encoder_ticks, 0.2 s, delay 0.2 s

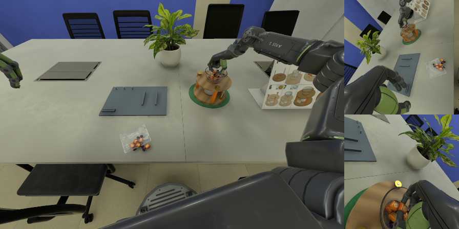R joints 114 57 -120 68 -63 51 160, 598 -408 158, -1 0 -100, 93 38 -1, 6, tips 18 31 107, 18 61 108, 6 43 67, -10 41 60, -22 41 54. L joints 125 67 -91 90 125 -89 -29, 425 312 340, 0 0 -100, -48 88 0, 29, tips 15 -25 125, 24 -68 125, 7 -69 125, -10 -40 66, -21 -39 59. Torso joints 292. Base. Head -16 50. Camera 96 -21 506, 61 -17 -77, -27 -96 0
3343,2699,688,2818,1334,2634,3868,6,18,31,107,18,61,108,6,43,67,-10,41,60,-22,41,54,3469,2816,1014,3072,3467,1032,1715,29,15,-25,125,24,-68,125,7,-69,125,-10,-40,66,-21,-39,59,292,0,0,2048,1871,2621

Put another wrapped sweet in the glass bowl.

3343,2698,688,2816,1335,2634,3867,7,18,29,107,18,63,108,6,43,67,-10,42,60,-21,40,55,3469,2816,1014,3072,3467,1032,1715,29,15,-25,125,24,-68,125,7,-69,125,-10,-40,65,-21,-39,58,292,0,0,2048,1871,2621
